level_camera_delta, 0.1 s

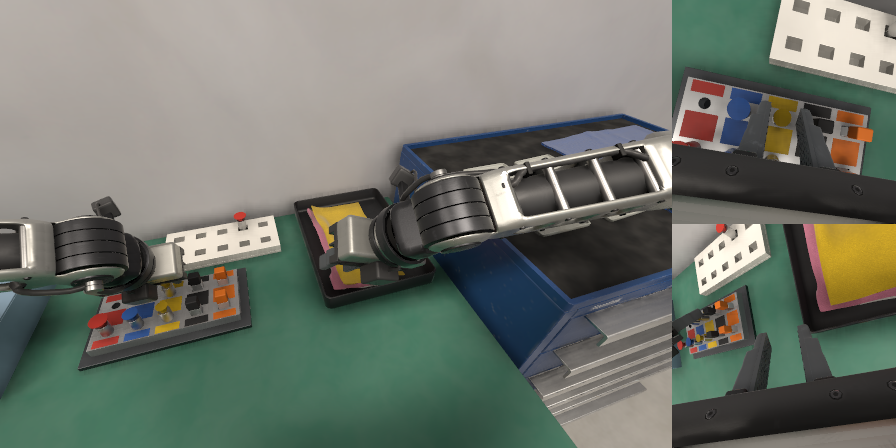R 3 335 311, -50 76 42, 87 42 26, 29. L -288 402 335, -16 84 52, 96 0 29, 28. Base. Head -20 40. Camera 465, 0 64 77, 100 0 0

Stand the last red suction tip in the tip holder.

R500500500 L503478507500500500504 B500500500
